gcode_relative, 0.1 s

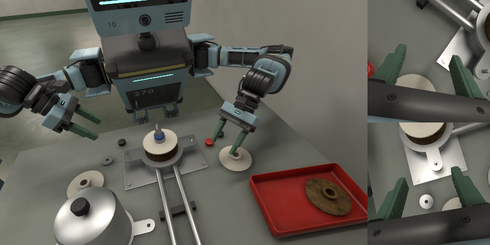R 438 -218 209, 4 62 -79, 100 -7 0, 62. L 561 149 137, 28 -58 -76, -90 -43 0, 62. Base. Camera 908 -59 571, -73 18 -65, 28 96 -5

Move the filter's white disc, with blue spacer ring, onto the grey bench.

T2 G91 G1 X-15.7 Y-22.4 Z3.0 A0.1 B-0.1 C-2.9 S61.8
